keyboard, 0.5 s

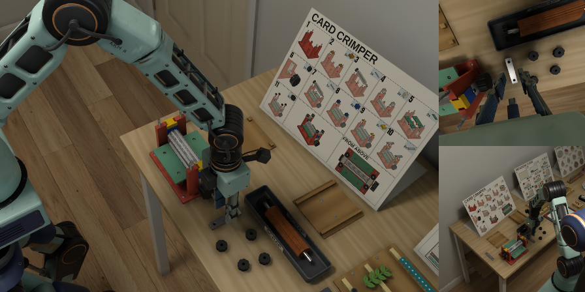R 19 1051 654, 1 100 0, 52 0 -85, 35. Base. Camera 1104, 0 78 62, 100 -1 0

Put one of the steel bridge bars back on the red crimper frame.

> f20
